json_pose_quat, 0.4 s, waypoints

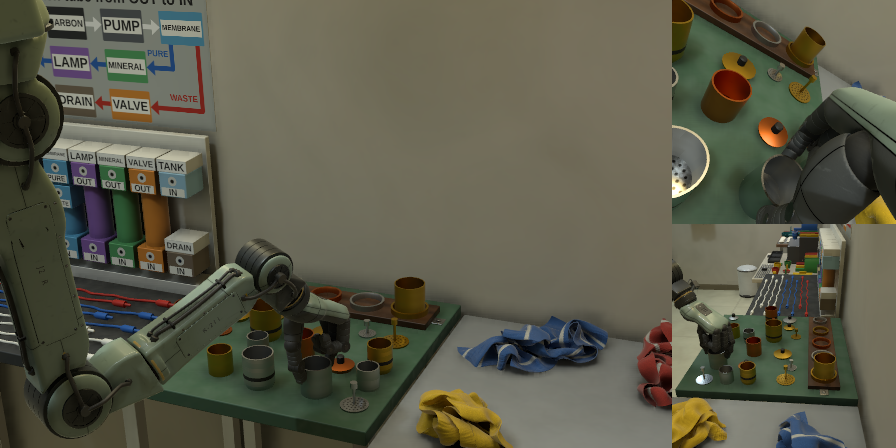R 548 -72 51, 0 0 -100, 100 -3 0, 31, tips 19 21 148, 20 89 150, 8 52 86, -13 48 77. Base. Camera -595 -1107 895, 71 61 -36, 64 -77 -4
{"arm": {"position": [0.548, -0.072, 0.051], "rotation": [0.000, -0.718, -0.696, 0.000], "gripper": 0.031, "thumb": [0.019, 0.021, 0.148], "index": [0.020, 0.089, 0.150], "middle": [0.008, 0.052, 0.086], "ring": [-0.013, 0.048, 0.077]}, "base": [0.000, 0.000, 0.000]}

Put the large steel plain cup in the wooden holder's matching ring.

{"arm": {"position": [0.550, -0.071, 0.066], "rotation": [0.000, -0.715, -0.699, 0.001], "gripper": 0.016, "thumb": [0.020, 0.035, 0.146], "index": [0.021, 0.076, 0.148], "middle": [0.008, 0.052, 0.080], "ring": [-0.013, 0.048, 0.072]}}
